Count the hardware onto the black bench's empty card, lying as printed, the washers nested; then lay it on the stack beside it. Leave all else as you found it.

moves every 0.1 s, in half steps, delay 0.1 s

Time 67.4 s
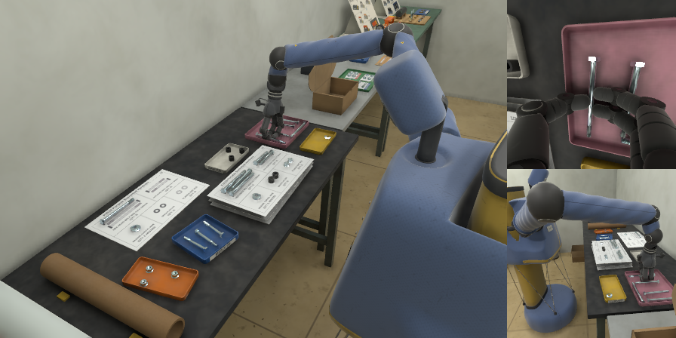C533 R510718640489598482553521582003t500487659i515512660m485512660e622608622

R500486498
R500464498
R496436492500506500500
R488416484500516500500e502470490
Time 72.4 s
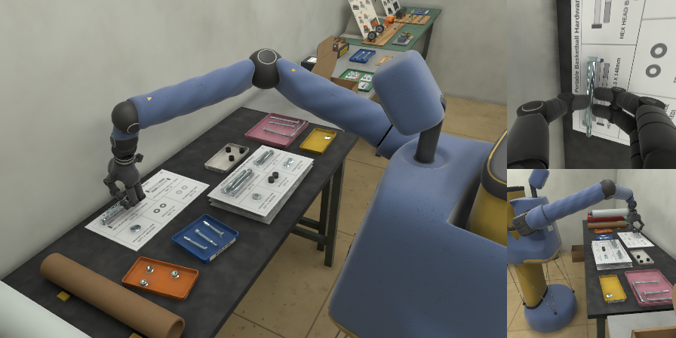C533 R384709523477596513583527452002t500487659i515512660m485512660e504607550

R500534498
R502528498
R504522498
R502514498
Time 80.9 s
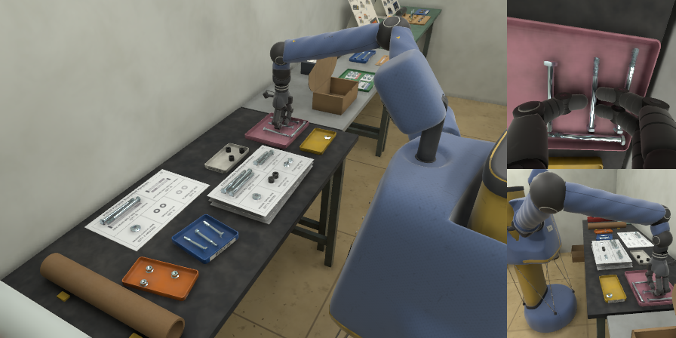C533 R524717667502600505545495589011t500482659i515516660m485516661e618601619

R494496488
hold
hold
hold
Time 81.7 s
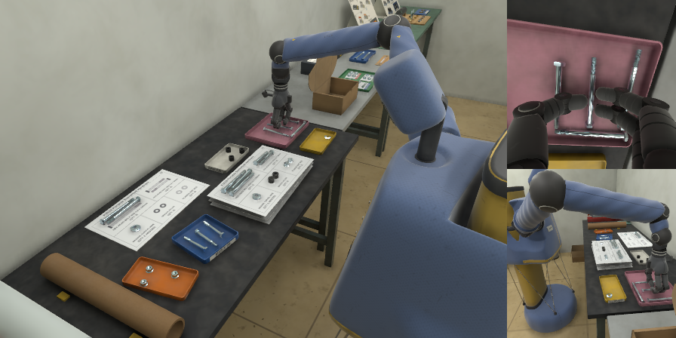C533 R524713667502600505545495589011t500482659i515516660m485516661e620599619

R543480545496502502500
R537482541
R531484533498500500500
R524486524e498500500
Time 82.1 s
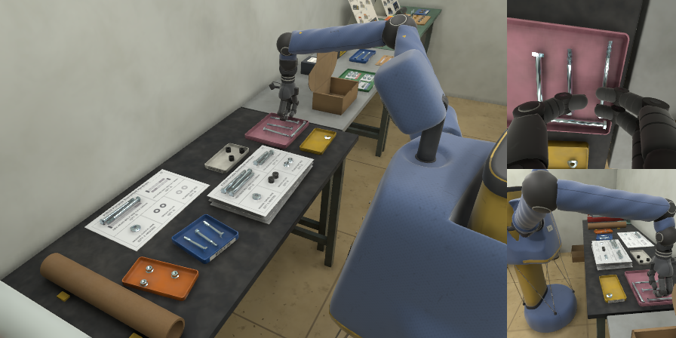C533 R532710677500600502546498589011t500482659i515516660m485516661e624600619

R512490512e494500500
R504494502e492502500
hold
hold
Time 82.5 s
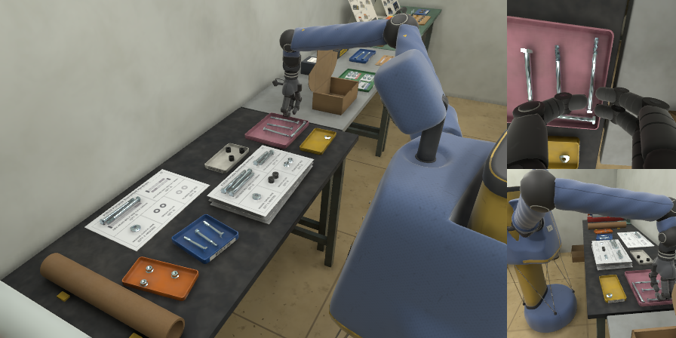C533 R535709679501600501545499589011t500482659i515516660m485516661e624599619

Ri500497501m500497501
Ri500506503m500506503
hold
R500496498t500501500i500506503m500506503
Ri500507503m500507503
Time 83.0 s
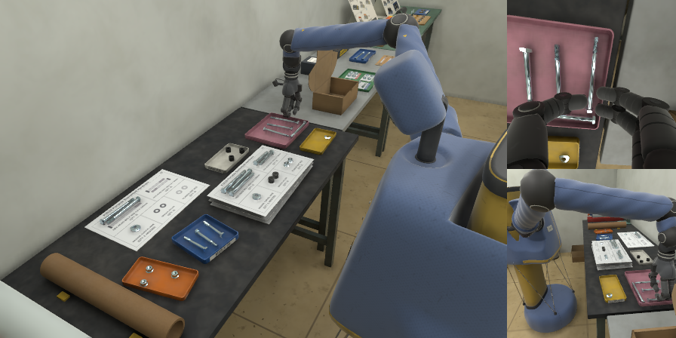C533 R535709679501600501545498589015t500482659i515520663m485520663e624599619

Ri500507503m500507503
Ri500507502m500507502
Ri500507502m500507502
Ri500506502m500507502
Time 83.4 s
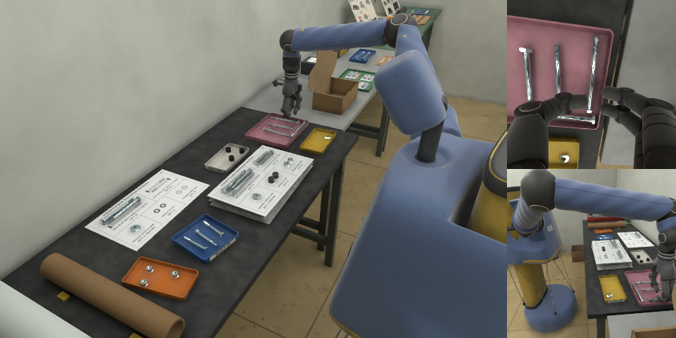C533 R535708679501600501545498589021t500483659i515526666m485526666e624599619

Ri500505502
Ri500504502m500504502
hold
R498496496i500502502m500502502
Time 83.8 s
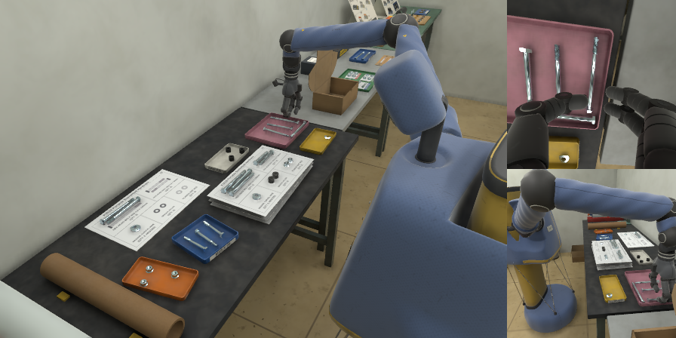C533 R535708679501600501545498589028t500483659i515533668m485534669e624599619

R492494492i500502502m500502502
R484490486502502500500i500502502m500502502
R480488482i500503502m500502502
R480490482502502500500m500503502
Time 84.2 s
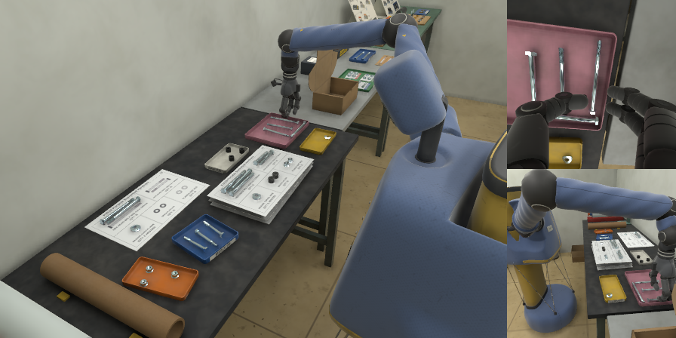C533 R532708678501600502546498589030t500483659i515536671m485536671e623599618

R482490484502502498500i500503502
R482490484i500503501m500503501
R480490482502502500500i500503501m500503501
R478492482i500503501m500503501
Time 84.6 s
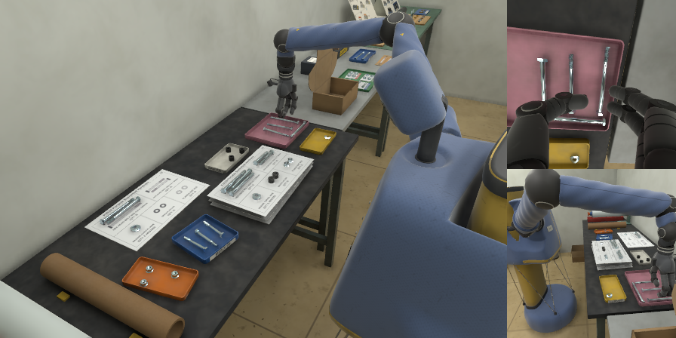C533 R528706674502600504547496588033t500484659i515539672m485540673e620597618

R480498484502502500500m500502501
R482504486i500502501m500502501
R488512490i500502501m500502501
R494518494i500502501m500502501
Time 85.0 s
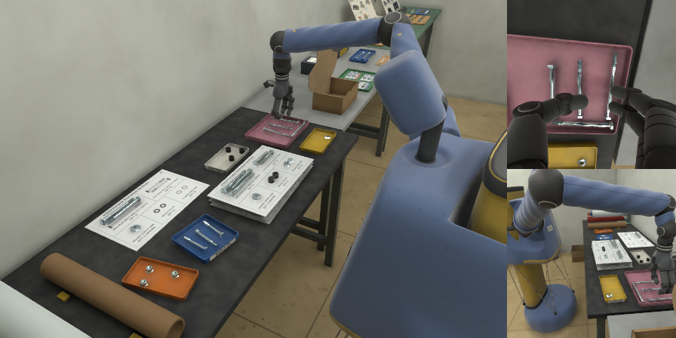C533 R524708672502600504548495587036t500484659i515542674m485542674e617598618

R500520496i500502501m500502501
R502518496i500502501m500502501
Ri500502501m500502501
R500500498i500502501m500502501
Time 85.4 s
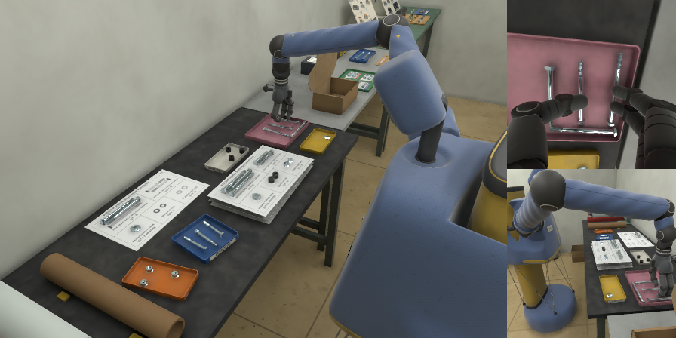C533 R524712672502600504548495587038t500484659i515544675m485544675e617600619

Ri500502501m500502501
Ri500502501m500502501
Ri500502501m500502501
R500498496i500502501
R500500496500502498500i500502501m500502501
R498500494i500502501
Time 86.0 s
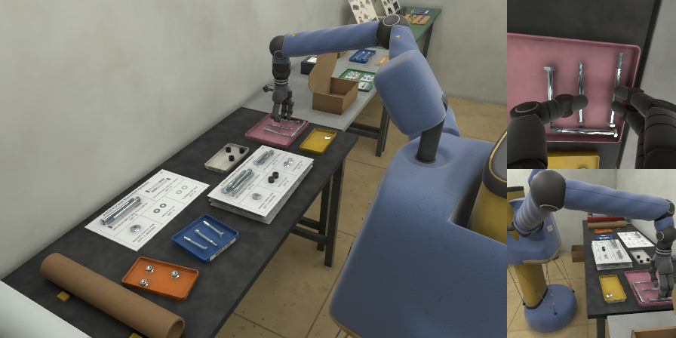C533 R524712672502600505548495587041t500483659i515547677m485546676e617600619

R496498492500500500500i500502501m500502501
R494498486i500502501
R492498480m500502501
R490498476i500500501m500502501
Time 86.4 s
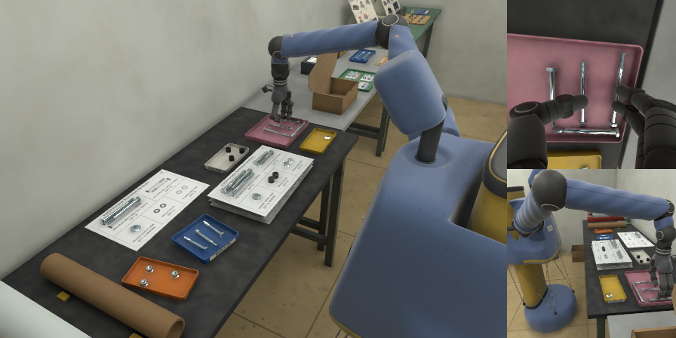C533 R523712670503600505549495587043t500484659i515551677m485548677e616599619

R488498476m500502501
R488496478
R490496482
R494496488
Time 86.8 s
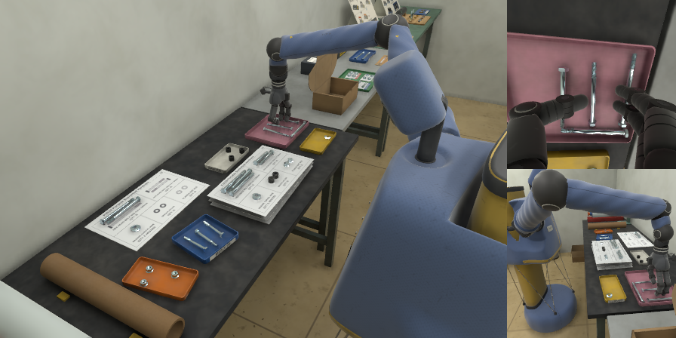C533 R520712665502600505549495587045t500484659i515551678m485551678e616599618

hold
hold
hold
R500482498
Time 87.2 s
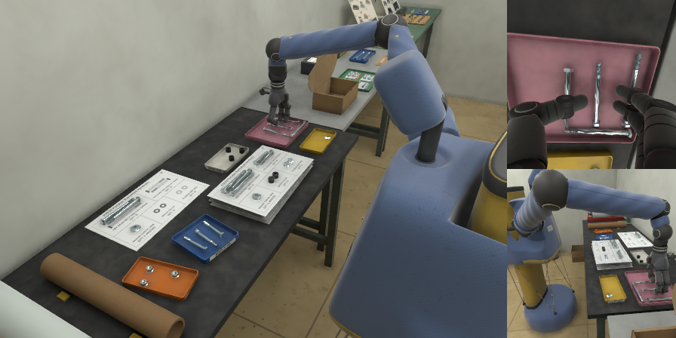C533 R520712665502600504549495587045t500484659i515551678m485551678e616599618

R500468498
R500472496
hold
hold
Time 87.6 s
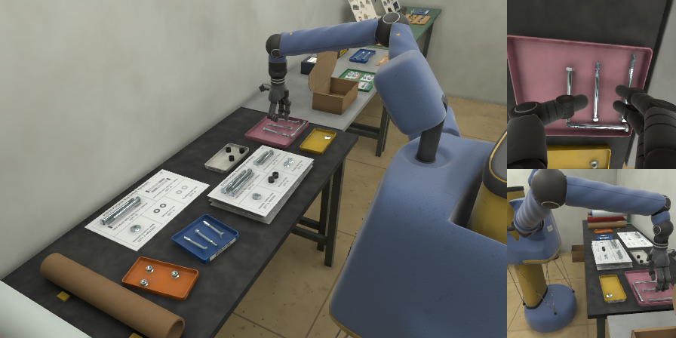C533 R520708665502600505549495587045t500484659i515551678m485551678e616598618

hold
R510494502t500484505i500496500m500496500
R518492508498500500500t500485499i500488488m500488488
R522492510498500502500i500488487
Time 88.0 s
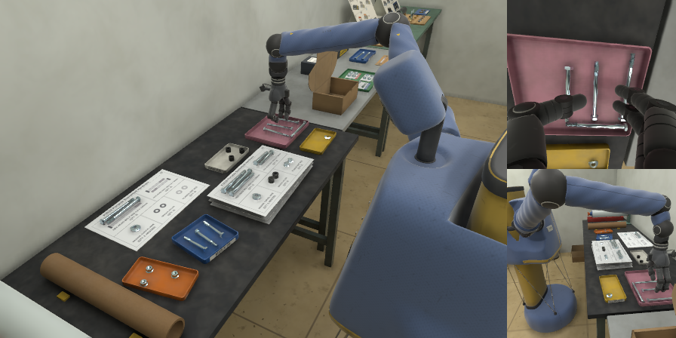C533 R521708665502600504549495587050t500477661i515549678m485549678e616598618

R520494510498500502500t500496497i500488484m500487484
R520492510i500490490m500489490
R518490510498500500500i500489494m500489494
R520492510t500495507i500490498m500491498
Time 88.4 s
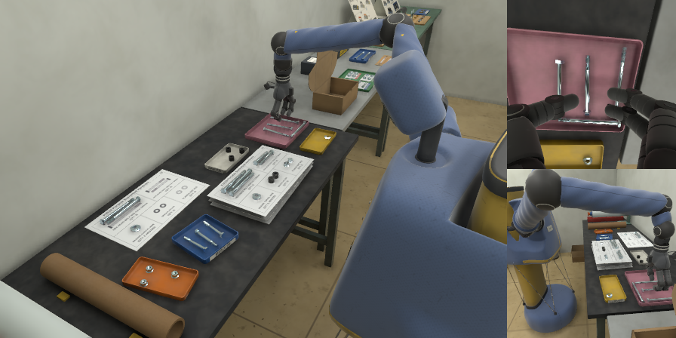C533 R526707668501600502549497587038t500469659i515531660m485530660e621598618

R522492510498500502500t500488511i500488500m500487500
R522492510t500489509i500488500m500488500
R520492510t500499500i500500499m500499499
R518492510498500500500t500511489i500500498m500500498
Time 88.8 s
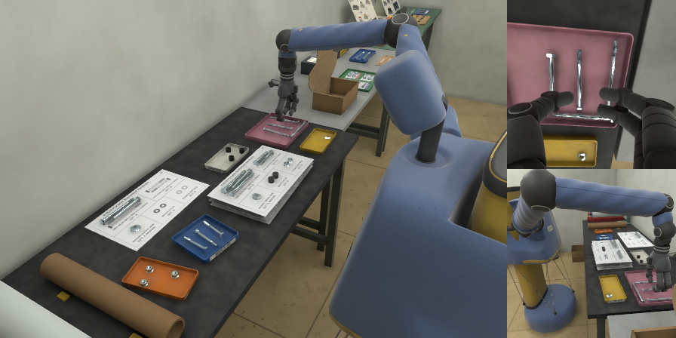C533 R530706671500600501549499587037t500459668i515519660m485518660e625599619

R516492508t500511491i500497500m500497500
R512494504t500512494i500496501m500496501
R504496500500500500500t500511499m500496501
Rt500503499i500499500m500499500
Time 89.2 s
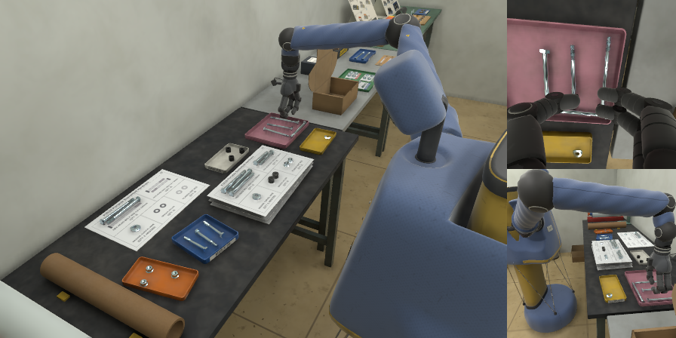C533 R532705673500600500549500587021t500474659i515518660m485517660e626599619

Rt500503499i500497499m500497499
Rt500504500i500498500m500499500
hold
Rt500506500
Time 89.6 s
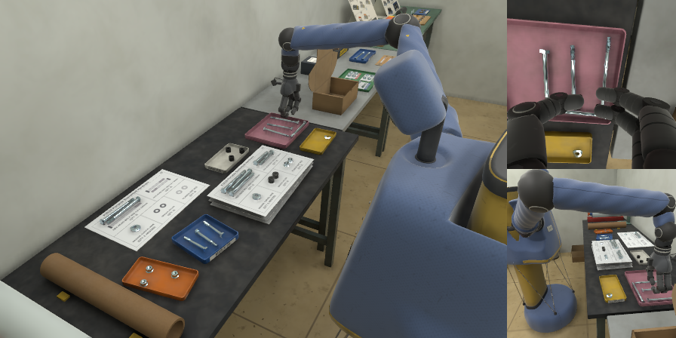C533 R532705673500600500549500587015t500478658i515516660m485515660e626599619

Rt500501500i500499500m500499500
R498502506506500496500t500503500i500499500m500501500e482496500
R492510518518500490500t500501499i500498499m500499499
R486516526526500486500t500502500i500501500m500501500
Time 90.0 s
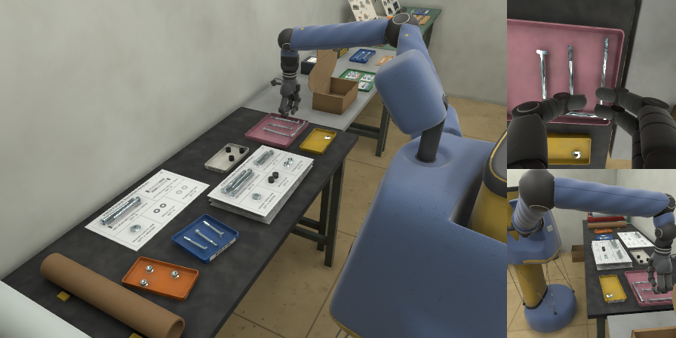C533 R532707675503600505549494587010t500482658i515515660m485515660e623598618

R483522528528500485500i500501500
R488530524528500485500
R492536514524500488500
R494532506516498492500
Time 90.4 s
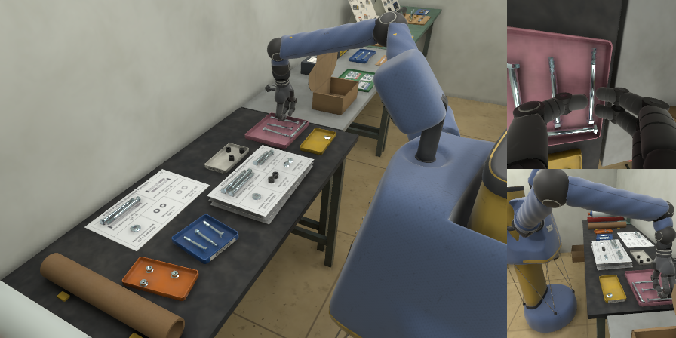C533 R529713681513596523547473584010t500483659i515516660m485516660e613597618

R498524500508500496500
R500514498
hold
hold
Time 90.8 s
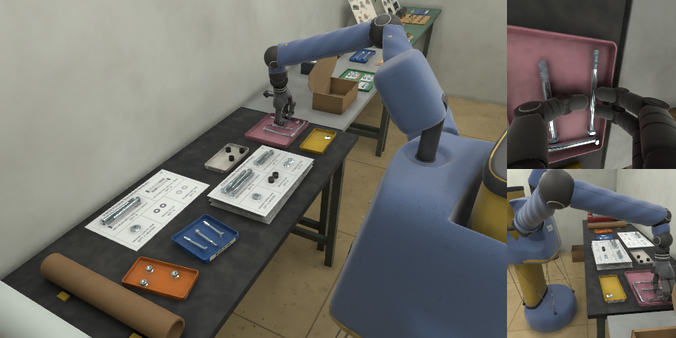C533 R529717681515595526546470583009t500484658i515516660m485516660e611599618

R502502498498500502500t500504500i500495500m500495500
R502502498494498504500
Rt500504501m500501500
Rt500500501i500501501m500503501
